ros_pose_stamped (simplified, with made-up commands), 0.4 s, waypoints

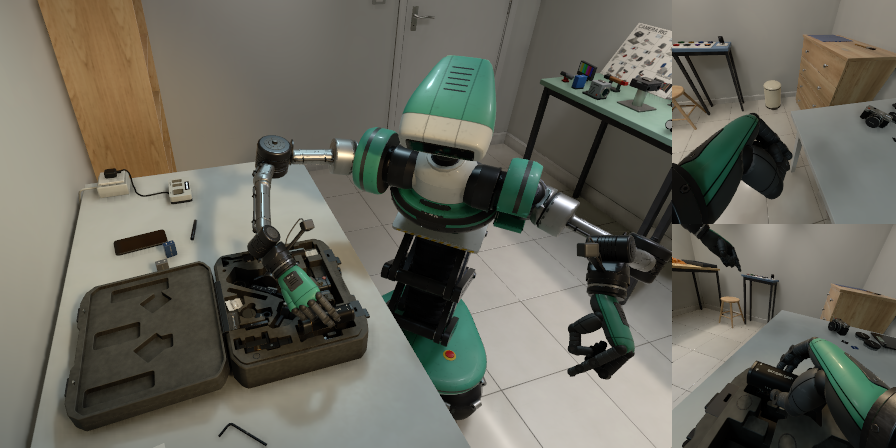R 603 -100 856, -21 51 -83, 67 69 26, 29, tips 16 24 124, 24 69 125, 6 68 124, -10 43 56, -22 41 51. L 624 375 981, 47 -39 -79, -64 -77 0, 0, tips 21 -44 80, 17 -48 124, 6 -44 74, -10 -41 66, -22 -39 59. Base. Camera 1235 215 1615, -73 -35 -58, -45 89 2
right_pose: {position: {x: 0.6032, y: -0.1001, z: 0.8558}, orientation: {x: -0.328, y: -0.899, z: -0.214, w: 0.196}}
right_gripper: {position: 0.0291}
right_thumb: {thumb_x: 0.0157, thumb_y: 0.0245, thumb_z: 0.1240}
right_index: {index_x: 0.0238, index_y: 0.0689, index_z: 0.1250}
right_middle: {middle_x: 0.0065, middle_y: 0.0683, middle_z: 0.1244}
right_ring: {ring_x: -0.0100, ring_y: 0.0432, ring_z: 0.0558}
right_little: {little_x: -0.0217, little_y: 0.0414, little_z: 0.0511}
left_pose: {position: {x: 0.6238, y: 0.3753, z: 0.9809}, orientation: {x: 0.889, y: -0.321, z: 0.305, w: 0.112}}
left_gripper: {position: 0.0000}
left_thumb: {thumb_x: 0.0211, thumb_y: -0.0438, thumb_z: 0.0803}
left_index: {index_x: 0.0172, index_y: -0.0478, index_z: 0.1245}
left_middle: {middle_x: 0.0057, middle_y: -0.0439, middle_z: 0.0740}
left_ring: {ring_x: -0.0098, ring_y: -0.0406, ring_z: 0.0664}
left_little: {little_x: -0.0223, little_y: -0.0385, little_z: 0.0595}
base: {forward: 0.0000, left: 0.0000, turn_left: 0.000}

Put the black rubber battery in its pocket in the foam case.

right_pose: {position: {x: 0.6027, y: -0.1005, z: 0.8475}, orientation: {x: -0.334, y: -0.898, z: -0.211, w: 0.196}}
right_gripper: {position: 0.0141}
right_thumb: {thumb_x: 0.0195, thumb_y: 0.0559, thumb_z: 0.1128}
right_index: {index_x: 0.0221, index_y: 0.0527, index_z: 0.1207}
right_middle: {middle_x: 0.0058, middle_y: 0.0539, middle_z: 0.1179}
right_ring: {ring_x: -0.0101, ring_y: 0.0434, ring_z: 0.0556}
right_little: {little_x: -0.0210, little_y: 0.0406, little_z: 0.0517}
left_pose: {position: {x: 0.6236, y: 0.3753, z: 0.9811}, orientation: {x: 0.889, y: -0.321, z: 0.306, w: 0.112}}
left_thumb: {thumb_x: 0.0211, thumb_y: -0.0437, thumb_z: 0.0801}
left_index: {index_x: 0.0170, index_y: -0.0477, index_z: 0.1244}
left_middle: {middle_x: 0.0057, middle_y: -0.0439, middle_z: 0.0739}
left_ring: {ring_x: -0.0097, ring_y: -0.0405, ring_z: 0.0667}
left_little: {little_x: -0.0223, little_y: -0.0385, little_z: 0.0594}
base: {forward: 0.0000, left: 0.0001, turn_left: 0.000}
